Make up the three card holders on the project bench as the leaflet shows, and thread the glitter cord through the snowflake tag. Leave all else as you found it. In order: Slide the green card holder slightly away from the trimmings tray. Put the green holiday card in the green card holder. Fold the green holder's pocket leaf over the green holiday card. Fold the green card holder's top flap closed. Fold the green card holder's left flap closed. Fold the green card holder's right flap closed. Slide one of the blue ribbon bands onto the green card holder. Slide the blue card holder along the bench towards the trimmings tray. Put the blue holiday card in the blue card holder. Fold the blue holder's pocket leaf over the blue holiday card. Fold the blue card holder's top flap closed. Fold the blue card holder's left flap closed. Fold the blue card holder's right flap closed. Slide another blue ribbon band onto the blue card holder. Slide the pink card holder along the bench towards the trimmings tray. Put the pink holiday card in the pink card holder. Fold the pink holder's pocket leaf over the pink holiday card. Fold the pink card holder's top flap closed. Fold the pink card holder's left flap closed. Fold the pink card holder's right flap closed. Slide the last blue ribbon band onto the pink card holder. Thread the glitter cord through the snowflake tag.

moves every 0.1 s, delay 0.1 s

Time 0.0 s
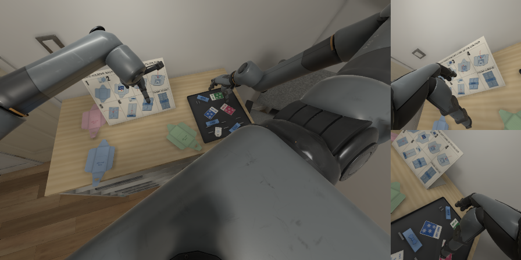C563 R533642374500600499439501580096t517487622i529606624m506607625r482607621e596530317 L444613352500600499561500421096t517513622i529394624m506393625r482393621e403551263

hold
Lt505497501i500496499m500499500
Lt529480503i501486493m500489498r500496499
Lt553446492i503471482m500471491r498483493
Lt551417471i504465473m500462483r497471484
Lt527419463m500466479r497469479
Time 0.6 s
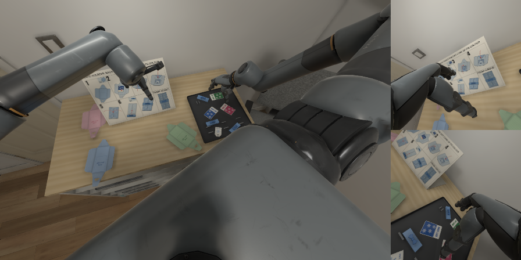C563 R533642374500600499439501580096t517487622i529606624m506607625r482607621e596530317 L444613352500600499561500421096t545495625i530383618m506381623r482388620e403551263

Lm500479482r498480484
Li501493491m500488487r498486486
Lt495491495m500494493
hold
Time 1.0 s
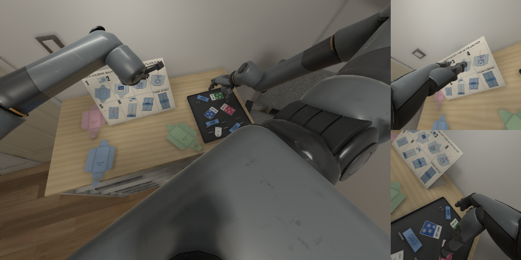C563 R532642374500600499439501580096t517487622i529606624m506607625r482607621e596530317 L444613352500600499561500421048t573416589i533358598m506346600r478357599e403551263

hold
Rm500498500
Rm500481499r501490501
Rm500456486r504458495
Ri500499500m500444464r505436468
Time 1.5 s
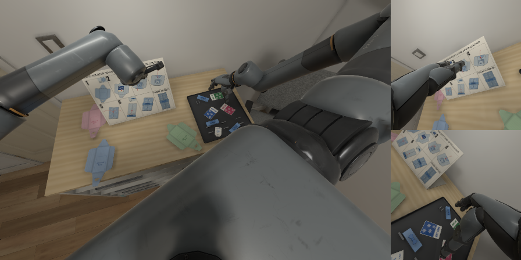C563 R532642374500600499439501580096t517487622i529606624m506602625r482605621e596530317 L444613352500600499561500421046t571413587i533357596m506343597r478353593e403551263

Rm500456457r504446448
Rm500479467r501474452
hold
Rm500498493r500500492
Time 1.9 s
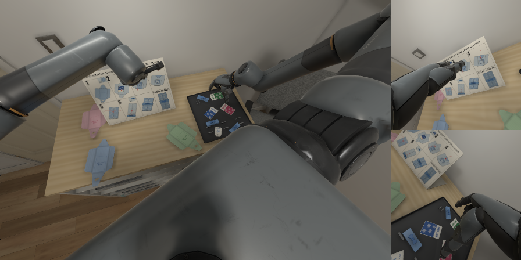C563 R532642374500600499439501580071t517487622i529605624m506545583r487540576e596530317 L444613352500600499561500421046t571413587i533357596m506343597r478353593e403551263

Rm500500495r500500497
R500499501
R500498506502501501500
R499495516506501501500
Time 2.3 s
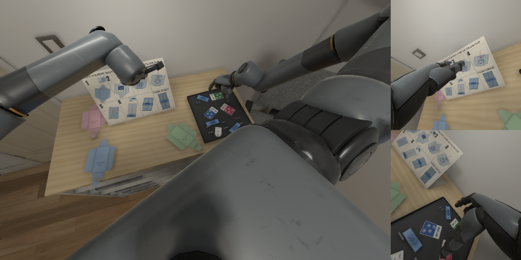C563 R533642374500600499439501580071t517487622i529605624m506544575r487540567e596530317 L444613352500600499561500421046t571413587i533357596m506343597r478353593e403551263

R500493526509502502500
R501490534511504502500e511523494
R504489541513506502500e512530493
R508489545514507501500e511535493
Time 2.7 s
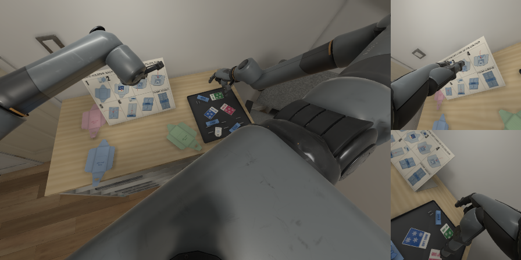C563 R532638385498599511442489581071t517487622i529605624m506544575r487540566e599536316 L444613352500600499561500421046t571413587i533357596m506343597r478353593e403551263

R512490547514509501500e508542492
R516494545513511500500e505549492
R519499541510513498500e501552491
R521507535506514497500e495553492
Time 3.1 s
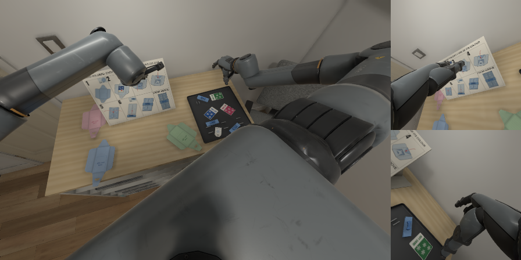C563 R537635406499595531454472584071t517487622i529605624m506544575r487540566e603554313 L444613352500600499561500421046t571413587i533357596m506343597r478353593e403551263

R520516527503514496500e489554493
R516525518499512496500e483553494
R511533509495510497500e478550494
R504537502492508497500e475545495
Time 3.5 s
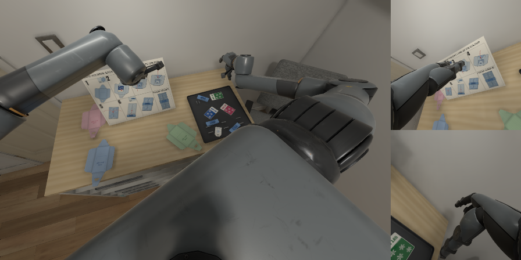C563 R546641418510594534469471591071t517487622i529605624m506544575r487540566e598576310 L444613352500600499561500421046t571413587i533357596m506343597r478353593e403551263

R497539495490506497500e473540496
R490537490489504498500e473534496
R486534488489502499500e474527497
R486528488490500500500e478521498
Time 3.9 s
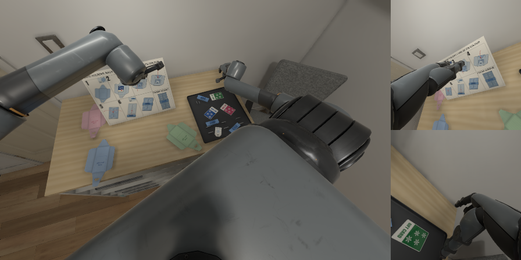C563 R545658417516597518477485596071t517487622i529605624m506544575r487540566e587594308 L444613352500600499561500421046t571413587i533357596m506343597r478353593e403551263

R488520490493499500500e484515498
R492513493495499500500e490509499
R496506496
hold
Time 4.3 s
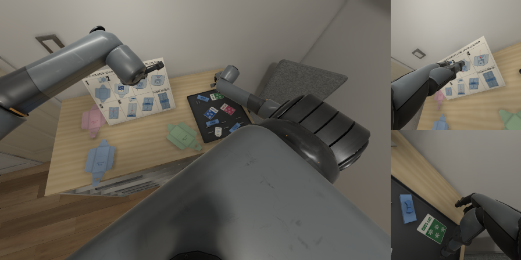C563 R540668412516599507476497597071t517487622i529605624m506544575r487540566e579601308 L444613352500600499561500421046t571413587i533357596m506343597r478353593e404551263

hold
hold
L501501499500500499500
L507507496500499495500
L516516492500497488500e497509496
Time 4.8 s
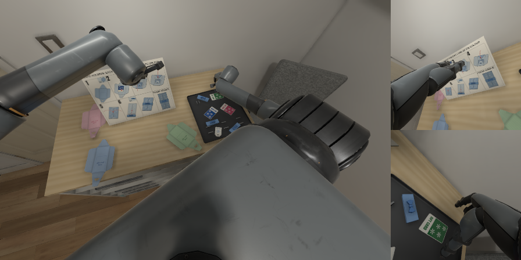C563 R539668412516599506476497597071t517487622i529605624m506544575r487540566e579601308 L444613352500600499561499421046t571413587i533357596m506343597r478353593e403551263

L527525487499495480500e496513494
L538531481498493472500e495520491
L549534475496488463500e494527487
L557531469493482456500e494531484
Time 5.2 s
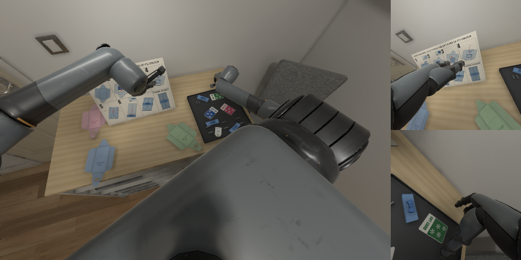C563 R540668412516599507476497597071t517487622i529605624m506544575r487540566e579601307 L457623346529596499564480426046t571413587i533357596m506343597r478353593e402557260

L562523466490477451500e494536479
L563514466485470445500e495540474
L557504468479464442500e497541470
L547496473473459440500e499541466
